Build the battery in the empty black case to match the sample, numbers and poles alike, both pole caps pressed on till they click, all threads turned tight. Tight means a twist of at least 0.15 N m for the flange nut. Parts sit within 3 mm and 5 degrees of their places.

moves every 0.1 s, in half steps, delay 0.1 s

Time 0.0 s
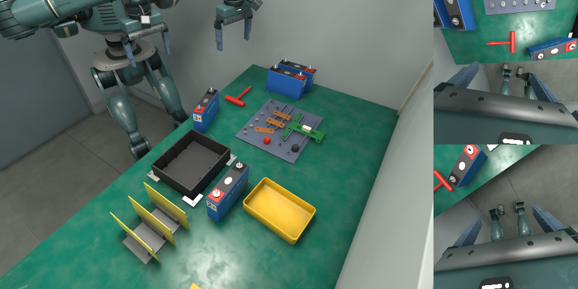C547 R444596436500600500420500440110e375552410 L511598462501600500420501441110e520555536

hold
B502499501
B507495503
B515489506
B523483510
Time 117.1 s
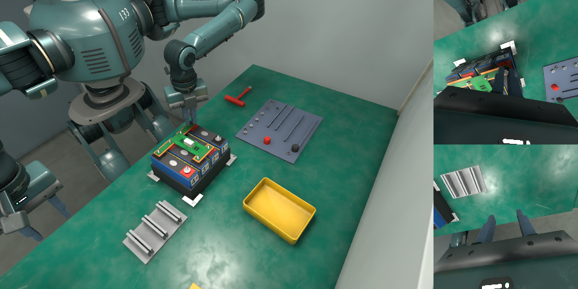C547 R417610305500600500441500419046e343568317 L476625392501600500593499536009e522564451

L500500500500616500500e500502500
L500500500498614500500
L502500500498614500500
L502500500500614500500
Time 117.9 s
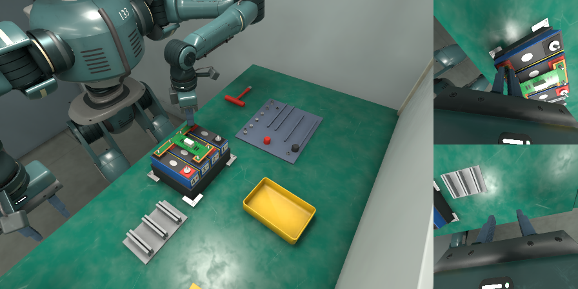C547 R417609305500600500441500419046e343568317 L475626392501600499509499400009e523566451

L500500500500616500500
L500500500498614500500e500500502
L500500500498612500500
L500500498500614500500
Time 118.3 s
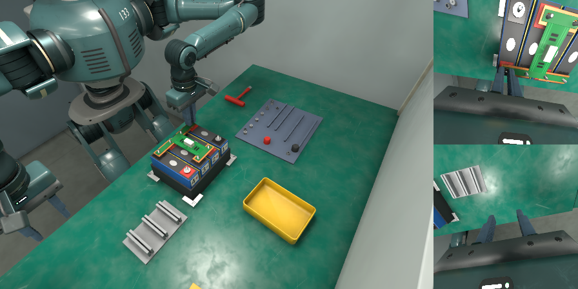C547 R417610305500600500441500419046e343568317 L475626392500600499437499423009e523567451

L500500498500616500500
L500502500498614500500
L500502500498614500500e502500504
L500502500500588500500
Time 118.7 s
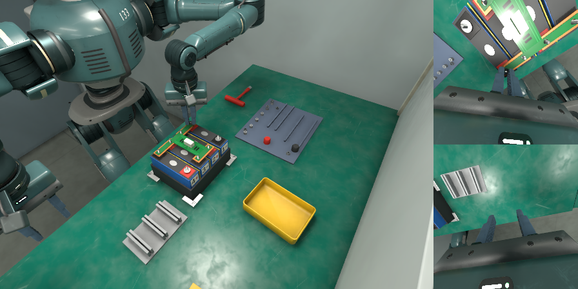C547 R417610305500600500441500419046e343568317 L475626392500600499400500498009e523568451

L500500500500542500500
hold
hold
L500500500500500500510
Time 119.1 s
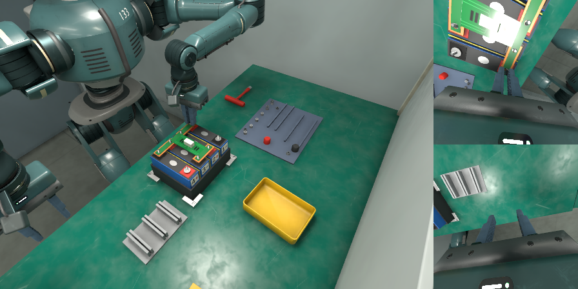C547 R417610305500600500441500419046e343568317 L476626392500600499412500547009e523568451

L500500500500500502507
hold
L500500500500500500500
L500500500500492500500
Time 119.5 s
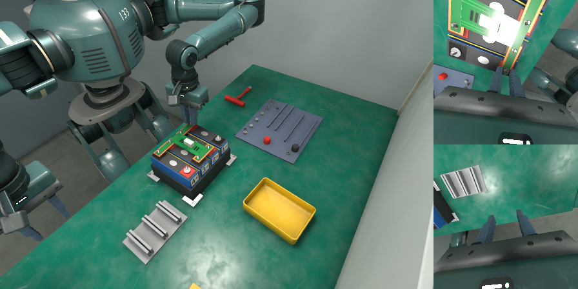C547 R417610305500600500441500419046e343568317 L476626392499600500412499547016e523568452

L500500500500452500500
L500500500502408500500
L500500500502390500500
L500500498500388500500
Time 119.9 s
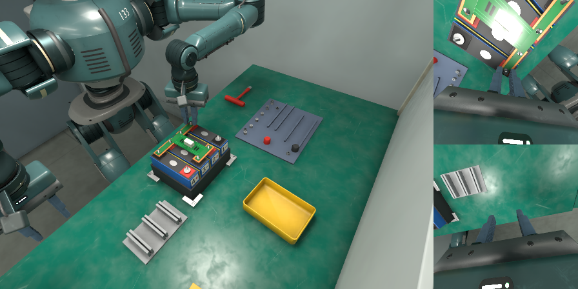C547 R417610305500600500441500419046e343568317 L476626392499600499401499513016e523568451

L500500500500388500500e500490502
L500500500502384500500
L500500500502384500500
L500500500500386500500
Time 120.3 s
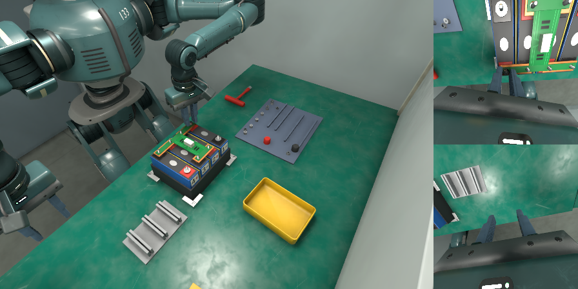C547 R417609305500600500441500419046e343568317 L476626392500600499426499432016e523567451

L500500500500386500500
L500500500500388500500e498490498
L500500500500386500500
L500498500500386500500
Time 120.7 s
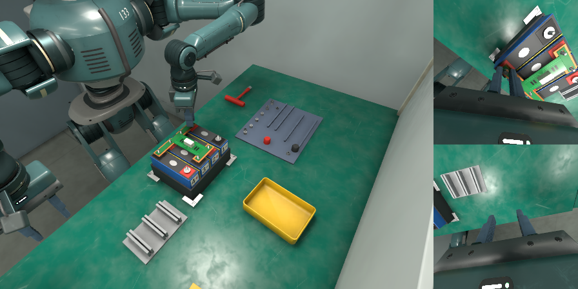C547 R417610305500600500441500419046e343568317 L476626392501600499493499400016e523566451

L500500500502386502500
L500500500502386500500
L500500500500386500500e498490498
L500500500500386500500
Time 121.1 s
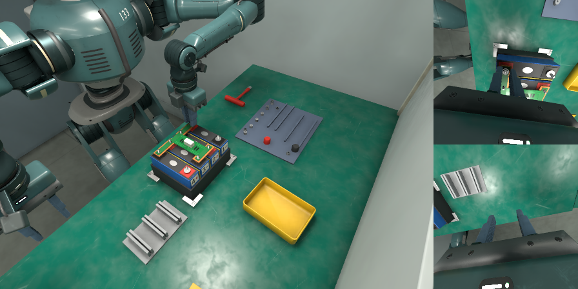C547 R417610305500600500441500419046e343568317 L476626392501600500579499439016e522565451

L502500502502384500500
L500500500502386500500
L500500500500388500500
L500500500500388500500
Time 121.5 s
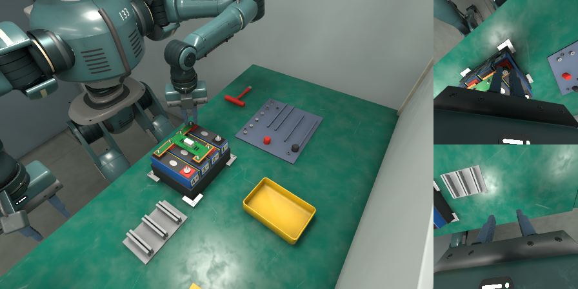C547 R417610305500600500441500419046e343568317 L476626392501600500598499522016e522564450

L500500500500388500500e498488500
L500500500502386500500
L500500500502386500500
L500500500500394500500
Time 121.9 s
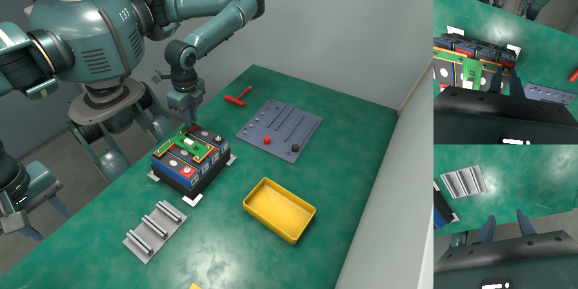C547 R417610305500600500441500419046e343568317 L476626392500600500547500588016e522562451

L500500500500434500500
L500500500500478500484
hold
hold
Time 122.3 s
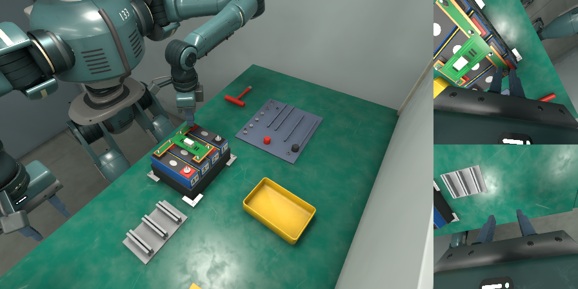C547 R417610305500600500441500419046e343568317 L476626392500600500497500600011e522562451

hold
L500500500500508500500
L500500500500548500500
L500500500500592500500
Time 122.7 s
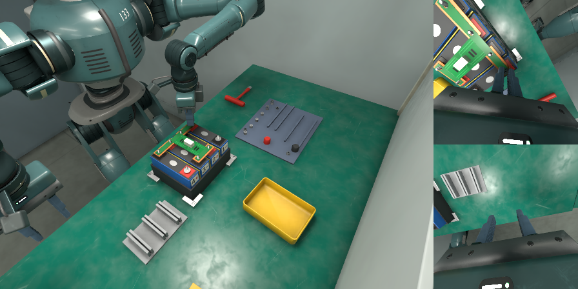C547 R417610305500600500441500419046e343568317 L476626392500600500500500600009e522562451

L500500500500610500500e500502498
L500500500500614500500
L500500500498612500500
L500500502498614500500
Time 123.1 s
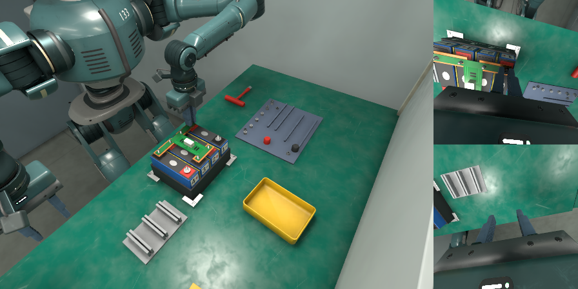C547 R417610305500600500441500419046e343568317 L476626392501600501569499572009e522563450

L500500502498614500500
L500500500500614500500e500498500
L500502500500614500500
L500502500500614500500
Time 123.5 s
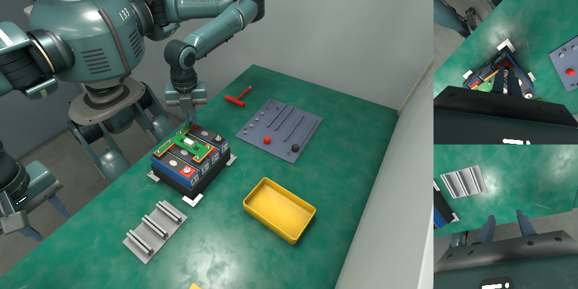C547 R417610305500600500441500419046e343568317 L476626392501600499600499504009e522564451

L502500502498616500500
L502500500498616500500
L500502500500612500500
L500502500500612500500e500500500
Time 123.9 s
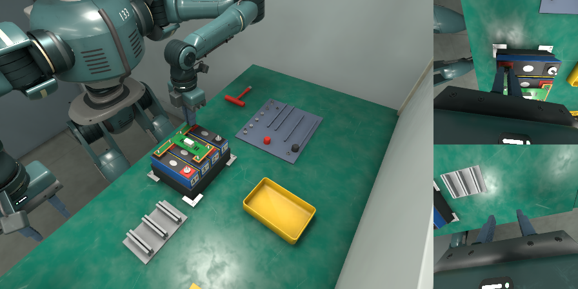C547 R417610305500600500441500419046e343568317 L475626392501600499567499425009e523566451

L502502500498614500500
L502502500498616500500
L502502500500614500500
L502502500500614500500
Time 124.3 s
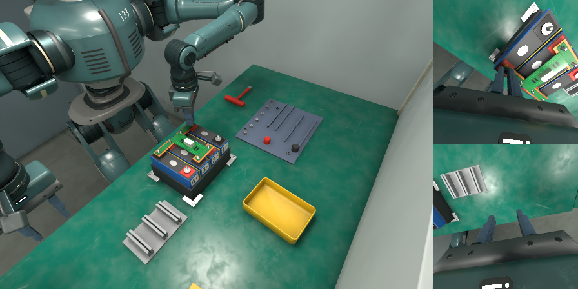C547 R417610305500600500441500419046e343568317 L475626392500600499486499401009e523566451

L502502498498614500500e500500500
L502502498498614500500
L500502498498614500500
L500502498498614500500
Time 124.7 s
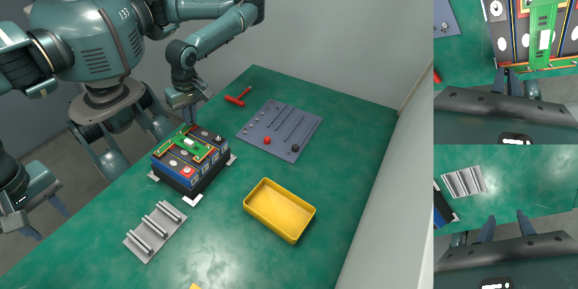C547 R417609305500600500441500419046e343568317 L475626392500600499410499457009e523567451

L500502498498614500500
L500502498498606500500
L500502498500566500500
hold
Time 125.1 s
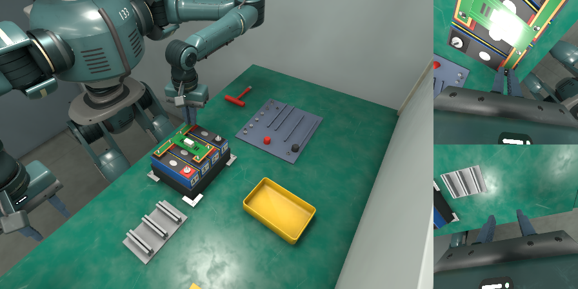C547 R417610305500600500441500419046e343568317 L476626392500600500408500539009e523569451

hold
hold
L500502500498500500510
L500502500498500500507
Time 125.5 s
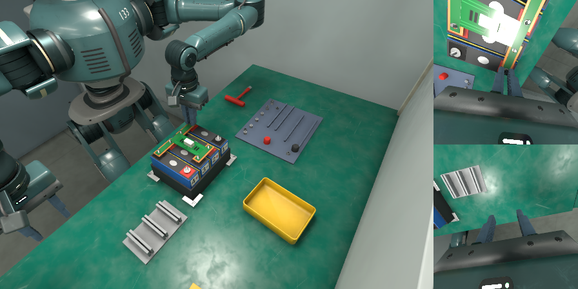C547 R417610305500600500441500419046e343568317 L476626392500600500412500548009e523569451

hold
hold
L498498498500472502500e498490498
L498498498500426502500
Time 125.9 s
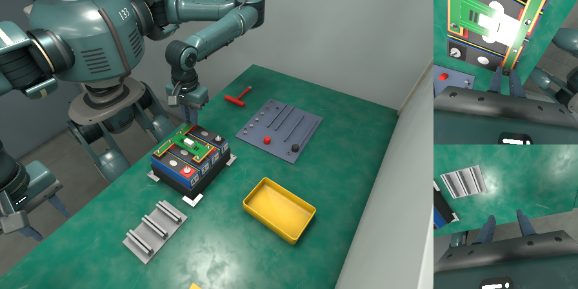C547 R417610305500600500441500419046e343568317 L476626392500600499412500548016e523569451

L500500500502396500500
L500500500502388500500
L500500500502386500500
L500500500500386500500
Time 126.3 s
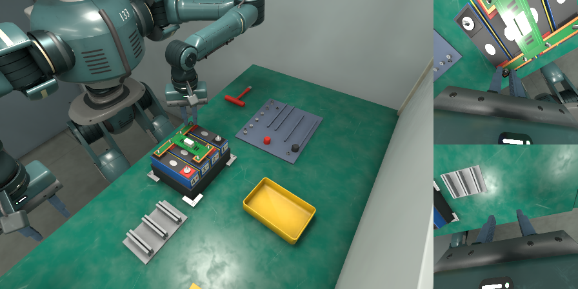C547 R417609305500600500441500419046e343568317 L475626392500600499402499481016e523568451

L502500500500386500500
L502500500500384500500e500488502
L500500500502386500500
L498500500502386500500
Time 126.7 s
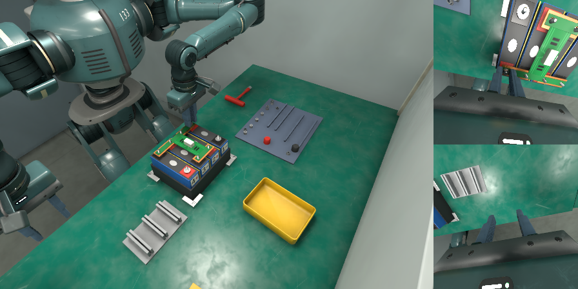C547 R417610305500600500441500419046e343568317 L476626392500600499442499418016e523567452

L500500500500386500500
L502500500500388500500
L500500500500388500500
L500500500500386500500
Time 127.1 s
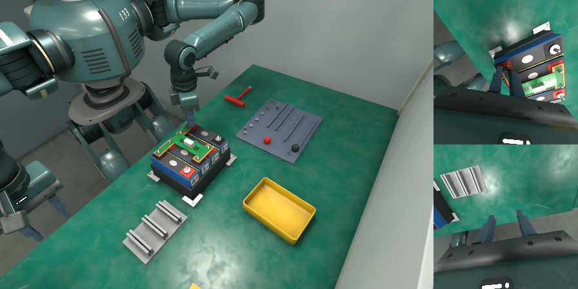C547 R417610305500600500441500419046e343568317 L476626392501600499526499403016e523566451

L500500500500386500500e498488498
L500500500502386500500
L500500500502386500500
L500500500500386500500
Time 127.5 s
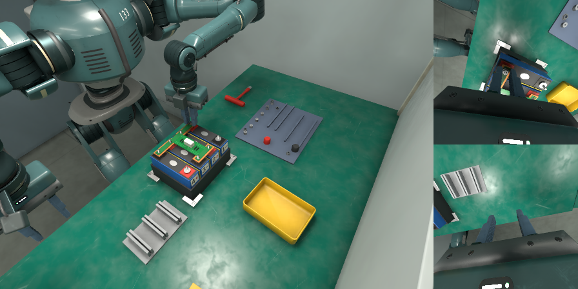C547 R417610305500600500441500419046e343568317 L476626392501600500595499468016e522564450

L500500502500386500500
L500500502500386500500
L500500500500388500500e500490502
L500500500500388500500
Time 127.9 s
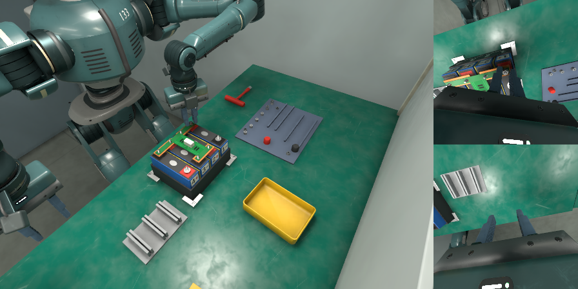C547 R417610305500600500441500419046e343568317 L476626392501600500591499542016e522564451

L500500500502386500500
L500500500502386500500
L500500498500412500500
L500500500500458500500
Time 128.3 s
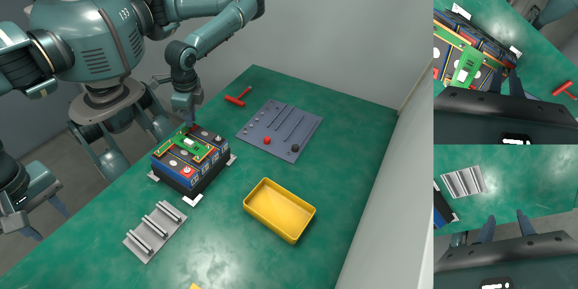C547 R417610305500600500441500419046e343568317 L476626392500600500516499599016e522562451

L500500500500490500484
hold
hold
hold
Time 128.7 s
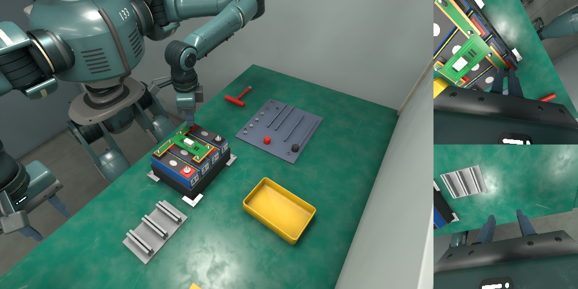C547 R417610305500600500441500419046e343568317 L476626392500600500497500600011e522562451

hold
hold
L500500500500526500500
L500500500500572500500e500498500
L500500500500604500500
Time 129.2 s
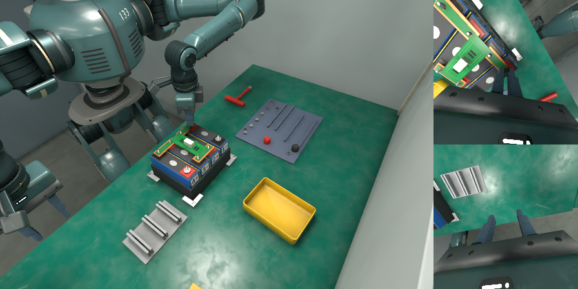C547 R417610305500600500441500419046e343568317 L476626392500600500506500600009e522562451

L500500500500614500500
L500500500498612500500
L500500500498612500500
L500500500500614500500e500498500
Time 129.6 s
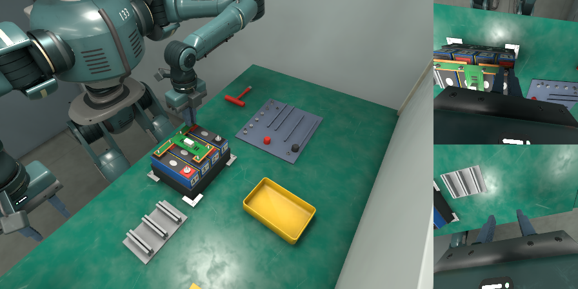C547 R417610305500600500441500419046e343568317 L476626392501600500577499564009e522564450

L500500500500614500500
L500500500498614500500
L500500500498614500500
L500500500500614500500
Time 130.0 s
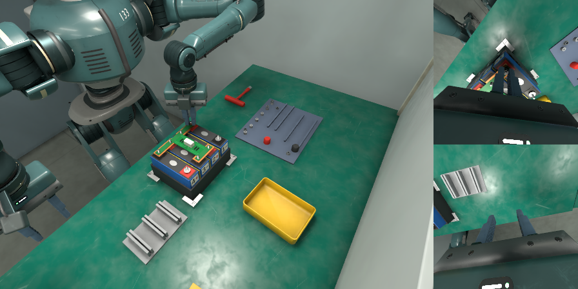C547 R417610305500600500441500419046e343568317 L475626392501600499598499482009e522564451

L500500500500614500500
L502500500498614500500e502502506
L502500500498614500500
L500500500500614500500
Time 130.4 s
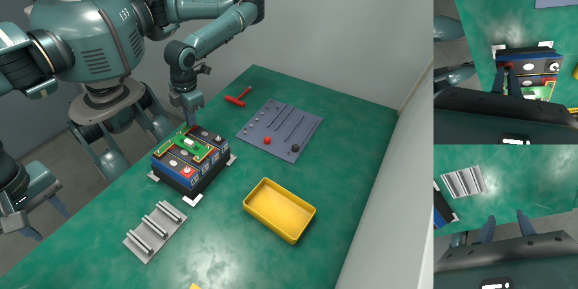C547 R417610305500600500441500419046e343568317 L475626392501600499558499419009e523566451

L500500500500612500500
L500500500498614500500
L500500500498614500500e500500502
L500500500500614500500
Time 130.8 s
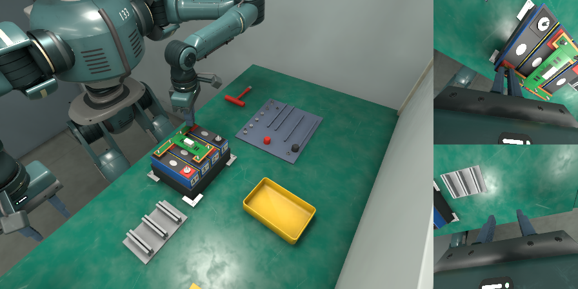C547 R417610305500600500441500419046e343568317 L475626392500600499465499406009e523567451

L500500500500612500500
L500500500500614500500
L500500500498614500500
L500500500498614500500e500498502
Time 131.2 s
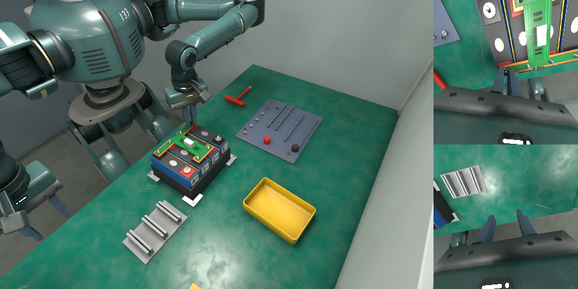C547 R417610305500600500441500419046e343568317 L476626392500600499410500456009e523568451

L500500500500614500500
L500500500500590500500
L500500500500542500500
hold
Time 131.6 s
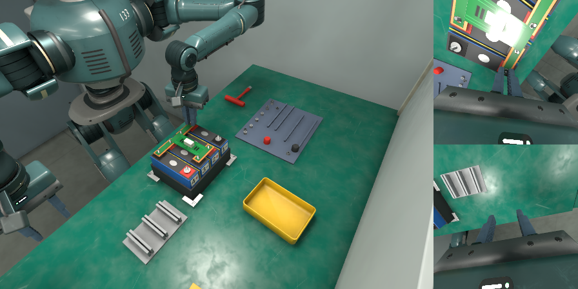C547 R417610305500600500441500419046e343568317 L476626392500600500410500544009e523568451

hold
L500500500500500502510
L500500500500500502507
hold
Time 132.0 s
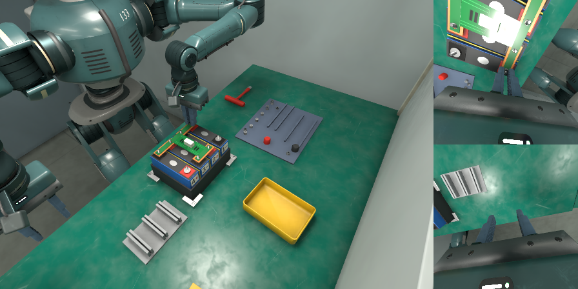C547 R417610305500600500441500419046e343568317 L476626392500600500412500548011e523568451

hold
L500500500500492500500
L500500500500452500500
L500500500500408500500
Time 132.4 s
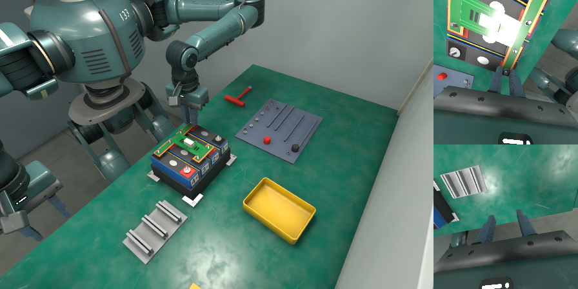C547 R417610305500600500441500419046e343568317 L476626392499600500411499546016e523568451

L500500500502388500500
L500500500502388500500e500490500
L500500498500386500500
L498498500500386500500
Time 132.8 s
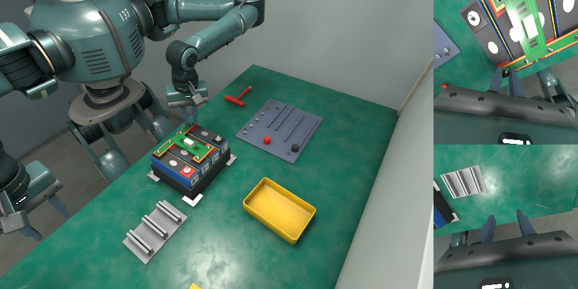C547 R417610305500600500441500419046e343568317 L476626392499600499405499470016e523568452

L500500500502386500500
L500500500502386500500
L500500500500386500500e498492498
L500500500500386500500
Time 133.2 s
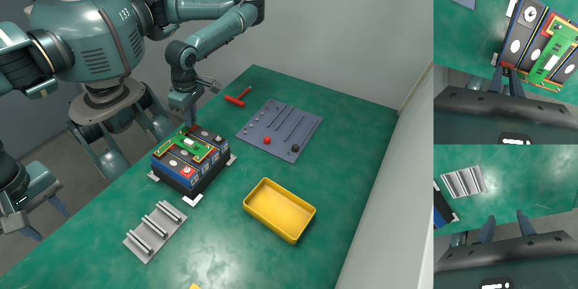C547 R417610305500600500441500419046e343568317 L476626392500600499461499408016e523567451

L500498500500386500500
L500500500502384500500
L500500500502386500500
L500500500500386500500e500492500
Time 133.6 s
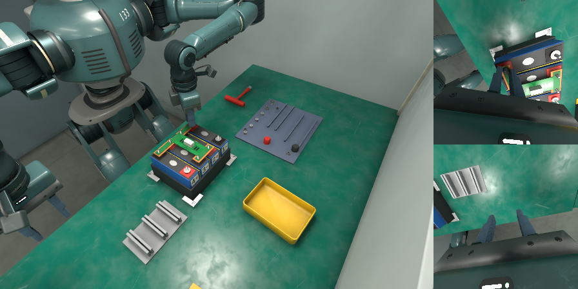C547 R417610305500600500441500419046e343568317 L476626392501600499546499411016e523566451

L500500500500386500500
L502500500500386500500
L500500500500386500500
L500500500500384500500e500490502
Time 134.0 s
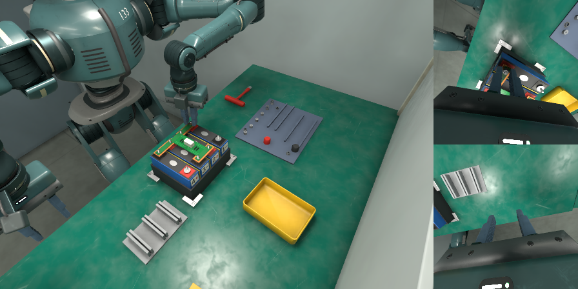C547 R417610305500600500441500419046e343568317 L476626392501600500594499467016e522565451

L500500500502386500500
L500500500502386500500
L500500500500386500500
L500500500500388500500
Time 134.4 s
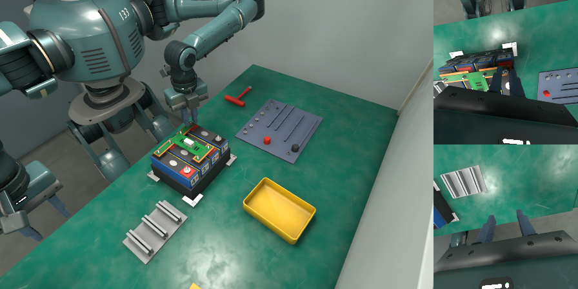C547 R417610305500600500441500419046e343568317 L476626392501600500585499552016e522563450

L500500500502388500500e498490498
L500500500502394500500
L500500500500434500500
L500500502500478500484
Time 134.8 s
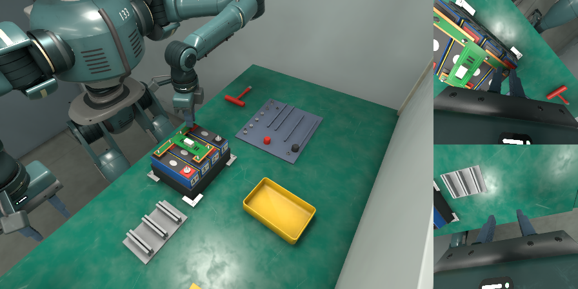C547 R417610305500600500441500419046e343568317 L476626392500600501507499600016e522562450

hold
L500500500500500500500
hold
L500500500500508500500
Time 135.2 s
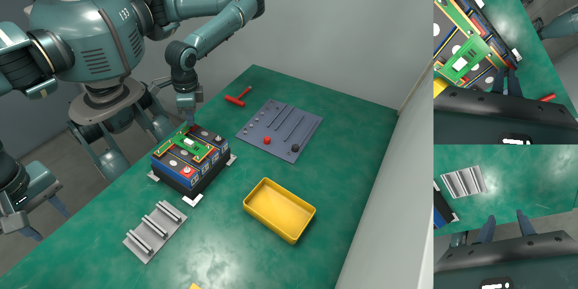C547 R417610305500600500441500419046e343568317 L476626392500600500497500600009e522562451

L500500500500548500500
L500500500500592500500
L500500500498612500500
L500500500498614500500e502502504
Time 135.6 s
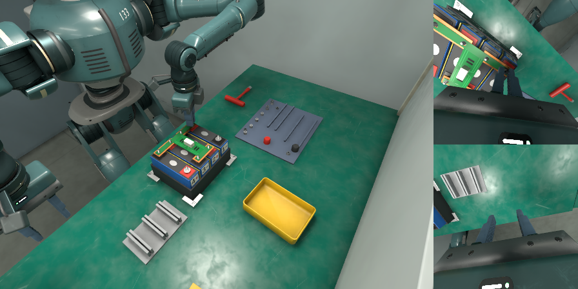C547 R417610305500600500441500419046e343568317 L476626392501600501533499595009e522563450

L500500500500612500500
L500500500500612500500
L500500500498612500500
L500500500498614500500
